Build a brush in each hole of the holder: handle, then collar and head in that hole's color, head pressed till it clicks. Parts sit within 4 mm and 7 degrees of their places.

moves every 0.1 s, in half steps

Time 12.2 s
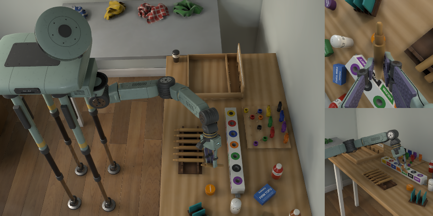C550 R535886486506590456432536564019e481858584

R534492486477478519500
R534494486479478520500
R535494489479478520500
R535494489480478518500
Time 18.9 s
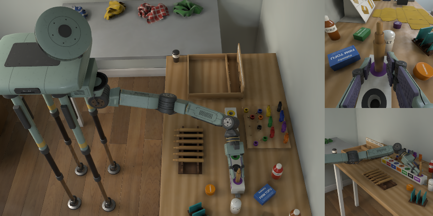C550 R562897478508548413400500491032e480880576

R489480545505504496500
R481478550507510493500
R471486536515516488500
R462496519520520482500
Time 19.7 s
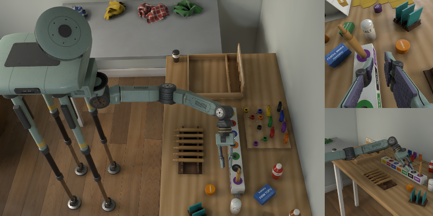C550 R550893489501566425404521517023e481876590

R461500514521522480500
R461498514523524479500
R461500514524524480500
R462498512521522480500
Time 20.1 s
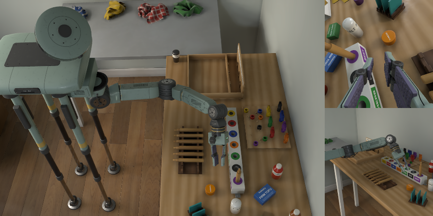C550 R541893492501578437412531537023e481871594

R461500514521522480500
R461500514521522480500
R462500512521524480500
R462500512523524481500
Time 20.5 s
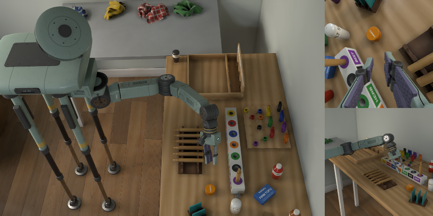C550 R534893495504586448424536554023e481866597

R464502513523522481500
R461502514521522480500
R461502514521522480500
R461502514521522480500
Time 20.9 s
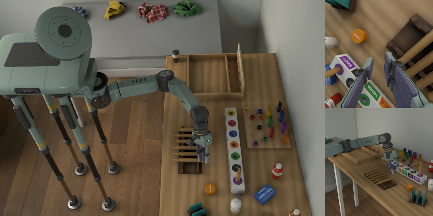C550 R524893498511593464442535574023e480861599

R464504513521522480500
R464504513521522480500
R462504512521522480500
R461504514523524481500
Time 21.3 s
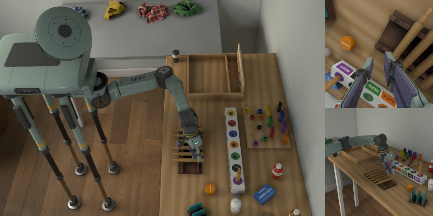C550 R516894501521595476461530587023e479855600

R461504514523524481500
R462504512521522480500e497476498
R462504512521522480500e498480496
R464502513521522480500
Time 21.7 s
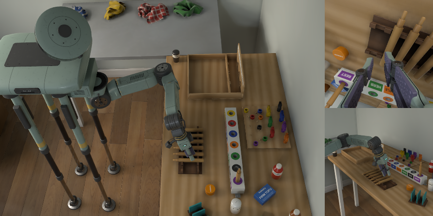C550 R508895504532594488481519596023e479850600

R462504512523522479500
R465504511521520480500
R468502511519518484500
R473502509516516486500
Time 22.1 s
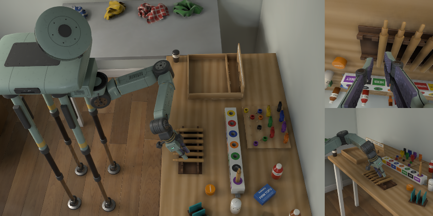C550 R500895506545589496498505600023e478844599

R482502506510512492500
R491502504507506497500
hold
hold
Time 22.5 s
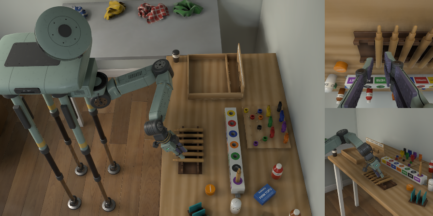C550 R498896507548588498504500600023e477842598

hold
R506508499
R513522498
R522536499
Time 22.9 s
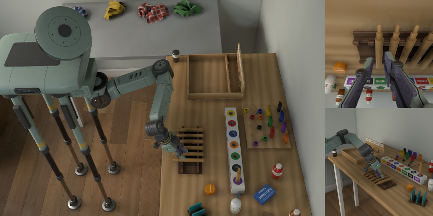C550 R499898507548588499504500600023e477843598

R528546501
R526542500
R519532500
R514524499
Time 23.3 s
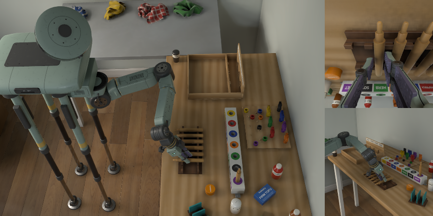C550 R504907507548588499504500600023e478847598

R510518499498500499488
R506512499
R502506501
hold
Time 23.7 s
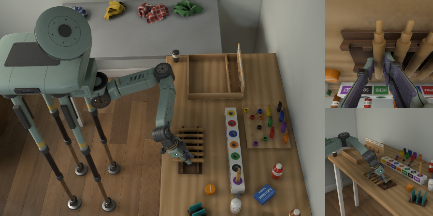C550 R506909507548587498504500600019e479849598

hold
R500494500
R500480500
R500458500e496486502
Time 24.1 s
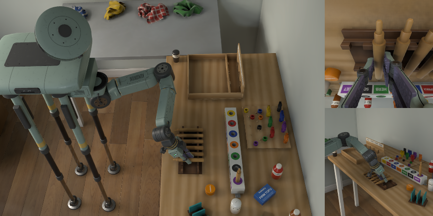C550 R506907507548588498504500600019e479848598

R503444499499498502500e496482500
R513448498493492507500
R524458496484484514500
R530472493480480518500
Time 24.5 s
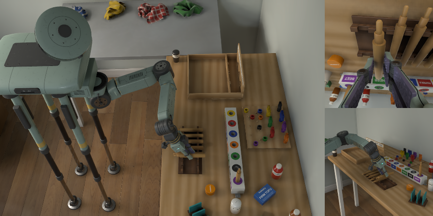C550 R508897507543590496497506600019e478846599

R533482492479478520500
R533488492480478518500
R531488491480480518500
R531488491479480520500
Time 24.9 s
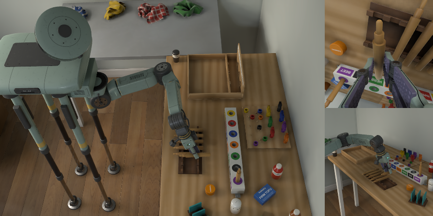C550 R515893505531594487479520596019e478850600

R531488491479478520500
R533488492480478518500
R533486492480478518500
R533486492479478520500
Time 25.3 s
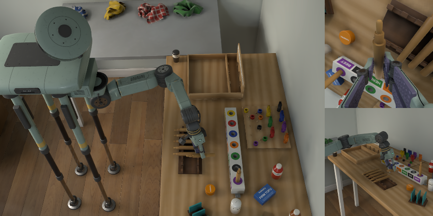C550 R523890503520595476460530587019e479854599

R531486491479478520500
R533488492479478520500
R533488492480478518500
R533488492478478517500
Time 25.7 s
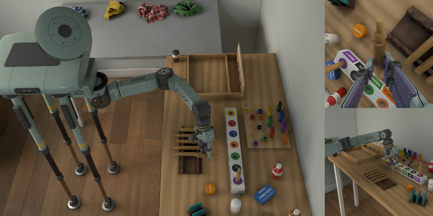C550 R530888501510593464441535573019e480857598

R531490491478478517500
R534492490479478520500
R534490490479480520500
R533492492479478520500
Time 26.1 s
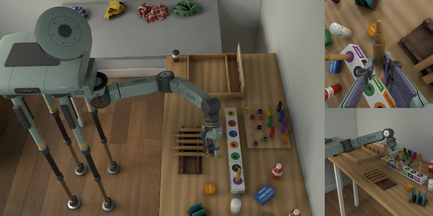C550 R537885499504587450426536556019e481861596

R533494492480478518500
R533496492479478520500
R531496491479478520500
R535494493479478520500
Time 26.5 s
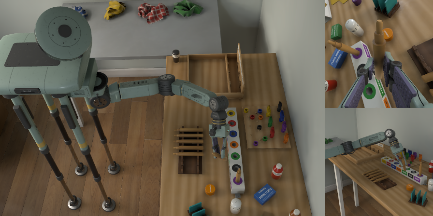C550 R544884497501578438413531538019e481865594

R536494491479478520500
R533496492480478518500
R533496492480476518500
R533494492480478518500
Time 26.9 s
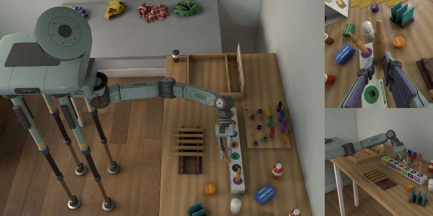C550 R551883496502568426404522518019e481869592

R534494490479478520500
R536494491479478520500
R535496493479478520500
R530496493481480516500
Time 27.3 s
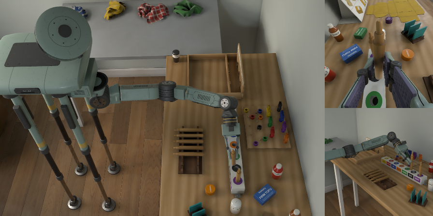C550 R559882494505556417400508499019e481872590

R525496494483482513500
R515504498489488510500
R508510498495494504500
R504508498
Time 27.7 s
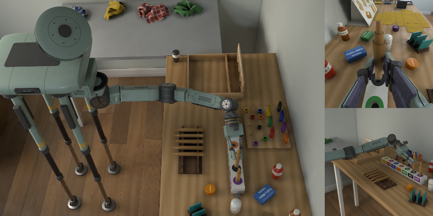C550 R563883493509549413401500490019e481875589

R500504500500500500500
hold
hold
hold
R500502500
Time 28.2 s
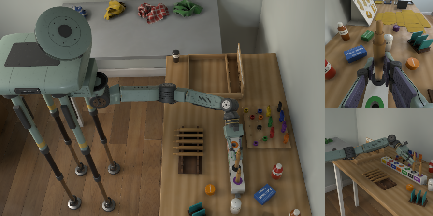C550 R563883493509549413401500490019e481876590

R501506503
R501510503
R500510500
R500510500
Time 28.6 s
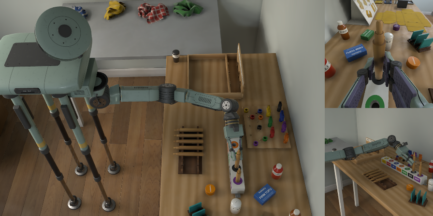C550 R563885493509549413401500490019e481877590

R500510500
R500510500
R500512500
R500512500
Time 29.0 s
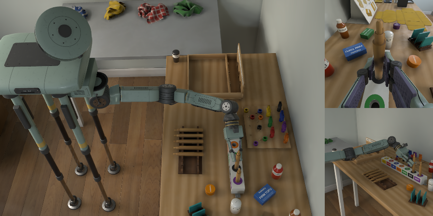C550 R563887493509549413401500490019e481878590

R500512500
R500510500
R500510500
R500510500
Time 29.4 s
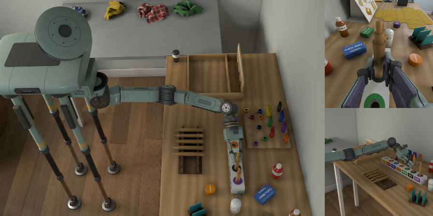C550 R563889493509549413401500490019e480879590

R500512500
R500512500
R500510500
R500510500
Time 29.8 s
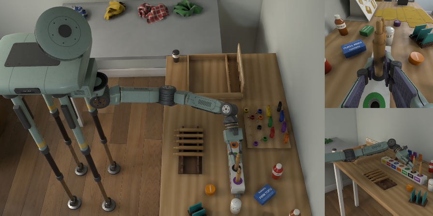C550 R563892493509549413401500490019e480881590

R500510500
R500510500
R500512500
R500512500
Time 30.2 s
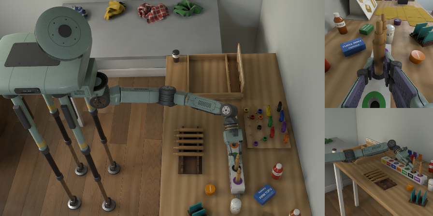C550 R563895493509549413401500490019e480882590

R500510500
R500510500
R500510500
R500510500
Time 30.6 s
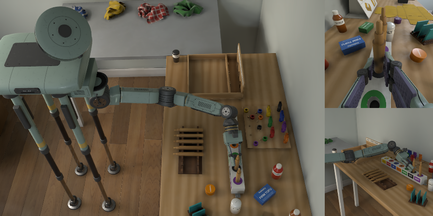C550 R563897493509549413401500490019e480883590

R500510500
hold
hold
R500500500
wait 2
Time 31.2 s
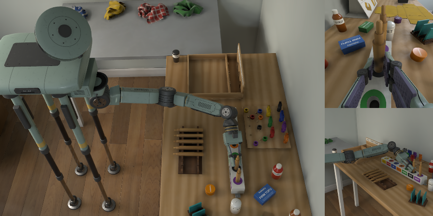C550 R563898493509549413401500490019e480883590

hold
R500500500500500500513
hold
hold
hold
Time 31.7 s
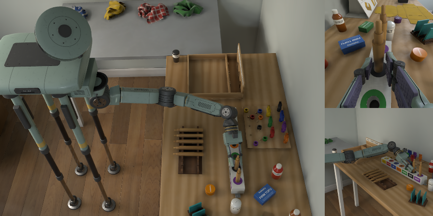C550 R563898493509549413401500490031e480884590

hold
hold
R501500503
R499496513
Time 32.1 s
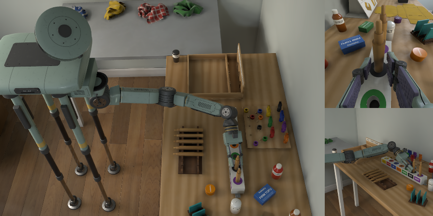C550 R563898493509549413401500490032e480884590

R497490528500500500493
R489480545504504498500
R480478548509510494500
R470486533516516486500
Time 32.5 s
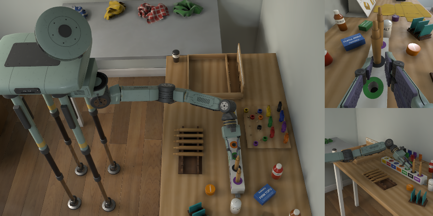C550 R561894502508551414400503493025e479883598

R463496515520522482500
R459500505521524480500
R461500506521522480500
R461498509523522479500
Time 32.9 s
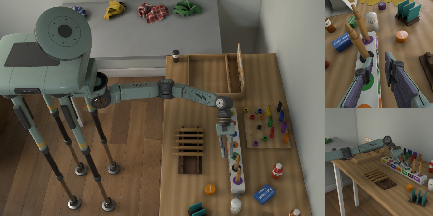C550 R552894504503563422402517510025e479879602

R460498508523524479500
R461498509521524480500
R460500508521524480500
R461498509521522480500
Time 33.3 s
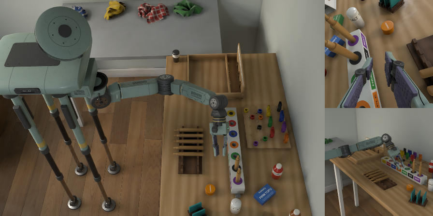C550 R544893506501574433409529531025e479874605

R460498508523522481500
R463500508523522481500
R463500508521524480500
R461500509521524480500
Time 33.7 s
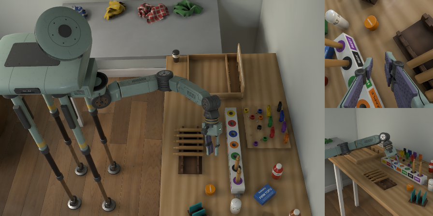C550 R535893508503584446421535551025e478869607

R461500509521522480500
R461502509523522479500
R463500508521522480500
R463500508523522481500
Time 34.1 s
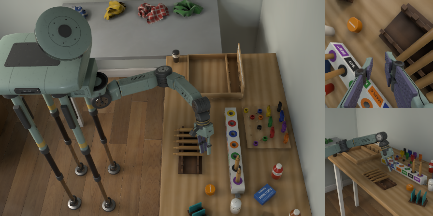C550 R527893510510591460437537568025e478863609

R463502508523524481500
R463504508521524480500
R461504509521522480500
R463502510521522480500
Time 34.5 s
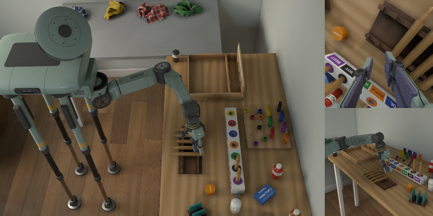C550 R519894512518595473456532584025e477857610

R464504509521522480500
R463504508523522481500
R463502508523522481500
R463504508521522480500
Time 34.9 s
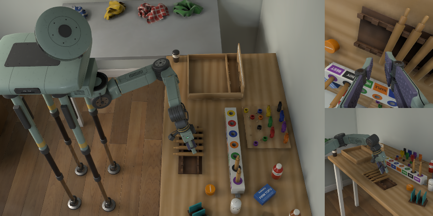C550 R510895514529595486475522594025e476851610

R463504508521522480500
R464502509521522480500e498478492
R465502507520522482500
R468502506519518484500
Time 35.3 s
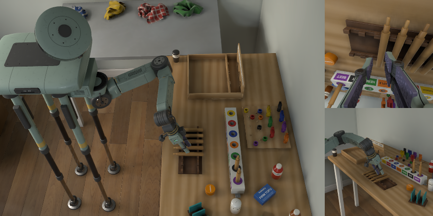C550 R502895515542591494494509599025e475846609

R474502505516516486500
R483502504510510492500
R491502504505506496500
hold
